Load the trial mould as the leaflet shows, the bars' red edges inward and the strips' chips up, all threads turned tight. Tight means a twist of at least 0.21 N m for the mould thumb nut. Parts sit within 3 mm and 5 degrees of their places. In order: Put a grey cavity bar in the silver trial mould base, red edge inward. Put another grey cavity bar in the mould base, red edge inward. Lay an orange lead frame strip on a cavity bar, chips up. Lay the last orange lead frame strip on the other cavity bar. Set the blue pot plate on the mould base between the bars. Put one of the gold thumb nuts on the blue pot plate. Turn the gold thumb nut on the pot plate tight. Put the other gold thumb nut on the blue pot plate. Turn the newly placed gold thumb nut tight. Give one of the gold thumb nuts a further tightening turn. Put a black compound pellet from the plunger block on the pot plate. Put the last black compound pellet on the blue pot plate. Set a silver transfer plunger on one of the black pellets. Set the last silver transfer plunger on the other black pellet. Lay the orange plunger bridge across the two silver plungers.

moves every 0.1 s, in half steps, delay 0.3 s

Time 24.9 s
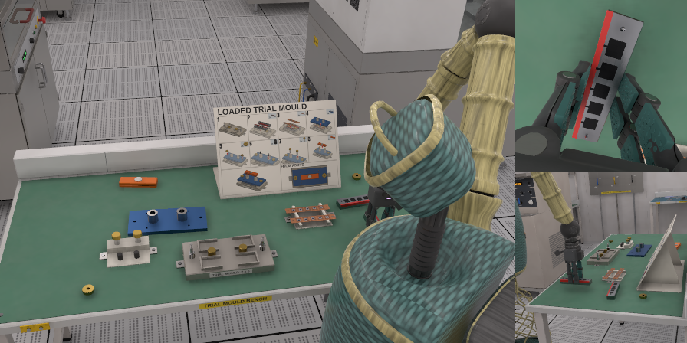C534 R593764575500600499402500482034e631599544

R397476483500538500500e411486485
R400486483498538501500e406492493
R402492484499538503500e408496489
R403494485501538502500e413500489
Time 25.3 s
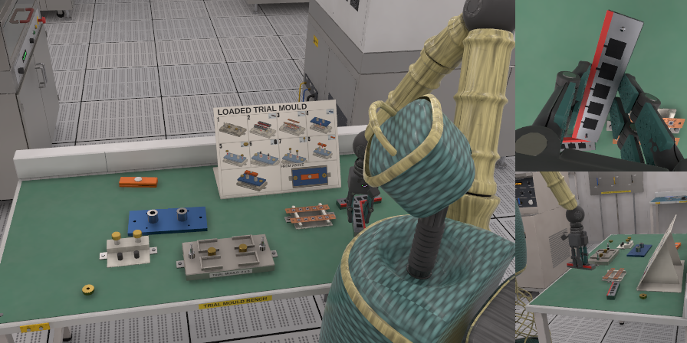C534 R575753572501600500400501508034e620590535

R407494483501538502500e416502487
R408492485501538502500e418502483
R408492485500538500500e419502480
R410492484500538500500e419506477
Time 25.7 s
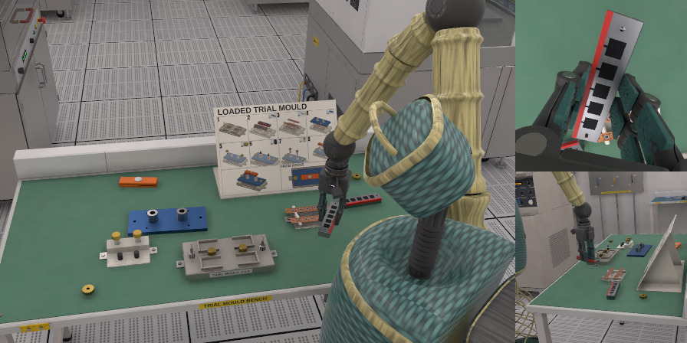C534 R554752569501600499407501536034e599589532

R410494484501538502500e424508474
R409494487501538502500e425510471
R408492485499538503500e424512469
R403492485501538502500e422512466
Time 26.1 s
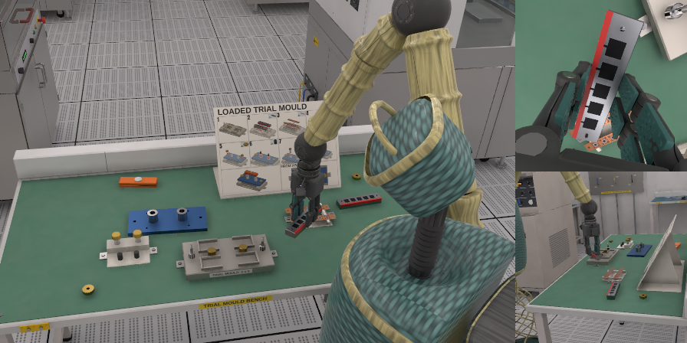C534 R535752566501600500421501561034e581589528

R402494484500538500500e421516464
R400494483500538500500
R397498483501538502500
R391504482501538502500
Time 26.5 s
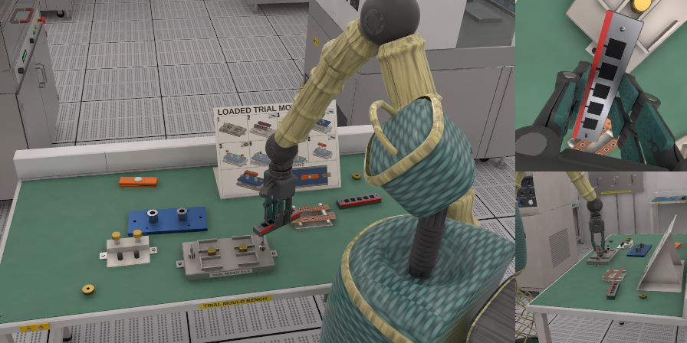C534 R515751563501600500441501581034e564591522

R395518484501534502500
R406534486501530502500
R433544490500524500500
R462542494500516500500
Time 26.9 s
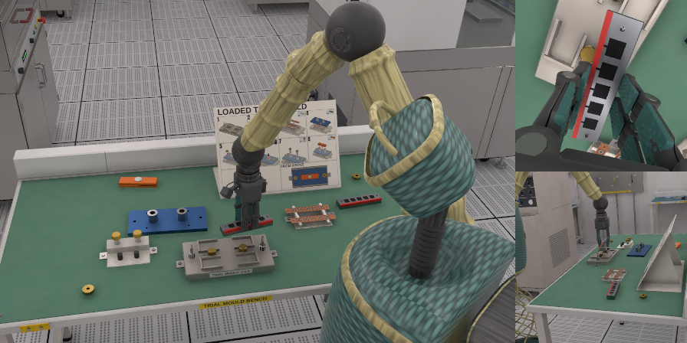C534 R496752560501600500463500593034e546596513

R486528497499508503500
R497510499
hold
hold
